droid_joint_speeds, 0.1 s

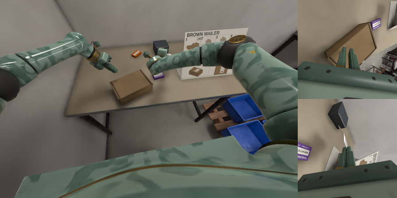R joints 91 20 -116 80 47 -100 57, 679 -212 955, 81 -48 -33, 29 -15 94, 0. L joints 88 25 -93 57 132 -71 21, 627 114 925, 8 -50 -86, -40 -81 43, 9. Torso joints 330. Base. Camera 136 -12 1350, 51 -9 -85, -17 -98 0

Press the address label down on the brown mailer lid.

[0.09, -0.03, -0.14, 0.66, -0.09, -0.29, 0.19, 1.00, 0.11, 0.02, -0.03, 0.24, -0.19, -0.07, -0.24, 0.92, -0.011, 0.000, 0.000, 0.00]
